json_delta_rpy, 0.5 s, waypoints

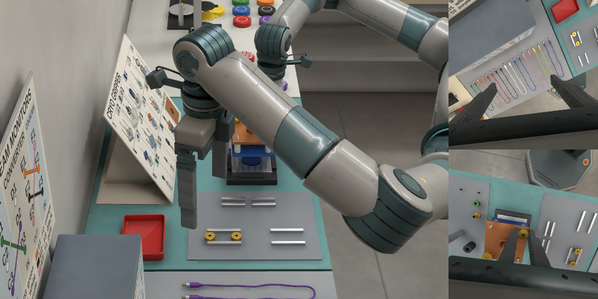R 519 -57 928, -1 0 -100, -38 92 0, 23. L 451 560 1212, 0 0 -100, 0 -100 0, 128. Base. Camera 104 1450 1979, 27 -77 -58, -94 -34 1

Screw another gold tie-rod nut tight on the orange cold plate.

{"right": {"position": {"x": 0.1, "y": -0.1, "z": -0.9}, "rotation": {"roll": -0.5, "pitch": -0.6, "yaw": -72.1}, "grip": 0.09}, "left": {"position": {"x": 0.2, "y": 0.2, "z": -0.1}}}
